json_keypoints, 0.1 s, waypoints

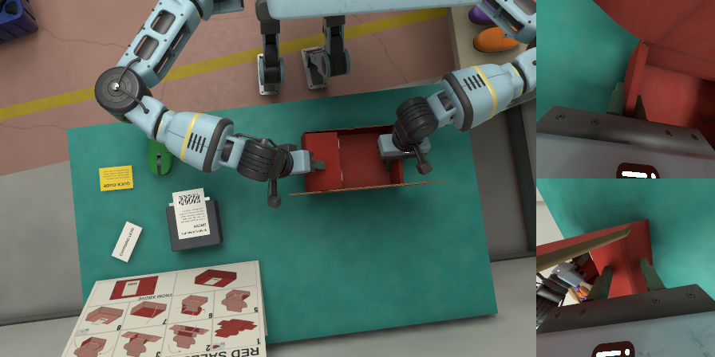R 528 -84 884, 7 60 -79, -3 -80 -61, 49. L 545 137 821, 40 -2 -92, -4 -100 1, 9. Base. Camera 603 -208 1869, -6 2 -100, 13 99 1
{"right": {"points": [518.8, -156.2, 979.5, 528.6, -56.3, 905.2, 526.5, -111.4, 863.2]}, "left": {"points": [497.2, 139.4, 930.7, 544.4, 122.4, 820.7, 545.5, 151.7, 820.6]}, "base": [0.0, 0.0, 0.000]}

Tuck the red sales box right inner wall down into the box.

{"right": {"points": [515.3, -134.0, 982.2, 533.7, -46.2, 895.3, 531.0, -106.6, 861.3]}, "left": {"points": [495.5, 143.9, 912.6, 546.8, 127.2, 804.5, 547.7, 154.5, 804.2]}, "base": [0.0, -0.1, -0.001]}
